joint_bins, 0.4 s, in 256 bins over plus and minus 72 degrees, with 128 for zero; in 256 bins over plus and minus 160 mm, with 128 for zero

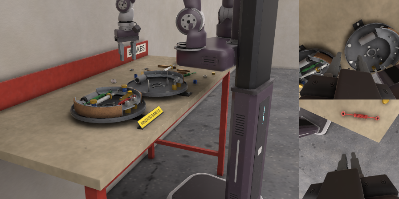R joints 80 3 31 114 1 31 -126, 114 -485 1009, 1 -1 -100, 71 -70 1, 14. L joints 24 4 21 126 5 29 -56, 313 290 1017, 2 -3 -100, -48 -88 2, 44. Torso joints 750. Base. Camera -587 1260 1269, 59 -74 -32, -78 -62 -2

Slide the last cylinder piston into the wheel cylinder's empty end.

128 128 128 128 128 128 128 38 96 124 135 133 152 121 112 118 128 128 128 128
